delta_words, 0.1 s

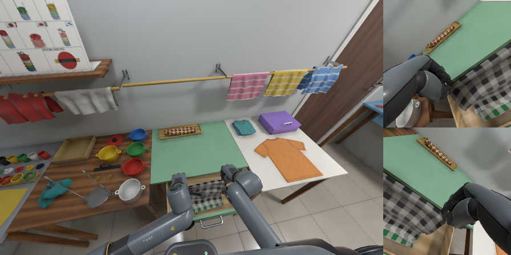R 174 674 293, -1 100 0, -18 0 98, 0, tips 18 46 121, 24 55 124, 6 52 123, -14 43 56. L -45 678 253, 0 100 0, 18 0 -98, 0, tips 17 -42 121, 24 -56 124, 6 -53 122, -14 -43 56. Base. Head -6 45. Camera 1606, 0 70 71, 100 0 0

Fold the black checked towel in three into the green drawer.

R left 3 down 12 away 13 tipaway 1t502516492i499488495m500492495r500500500 L left 3 down 12 away 13 tipaway 1t503481491i499510496m500506497r500500500 B500500500
